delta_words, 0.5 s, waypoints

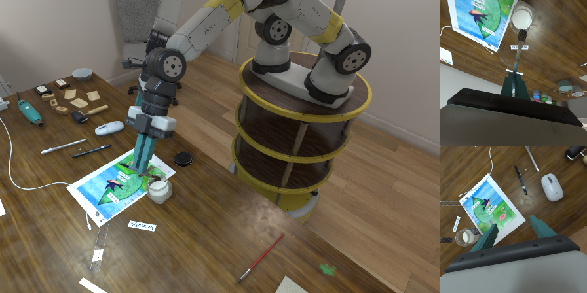R -259 563 715, -34 91 -25, -38 12 92, 84. L -181 495 431, -26 83 -49, 90 3 -43, 8. Camera 1448, 3 69 72, 100 -5 0

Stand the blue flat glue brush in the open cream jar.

R right 0 L left 13 down 7 away 12 tipnear 1 cw 3 tipright 2 close 2
